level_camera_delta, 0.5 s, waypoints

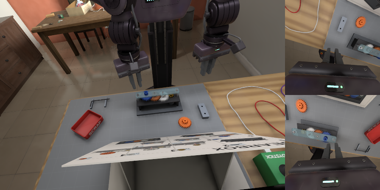R -74 369 386, 0 100 0, -94 1 -33, 14. L 197 373 424, 0 100 0, -96 0 -29, 14. Base. Camera 523, -10 74 66, 99 14 0

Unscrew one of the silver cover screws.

R494541494499500501500 L500500500 B500500500
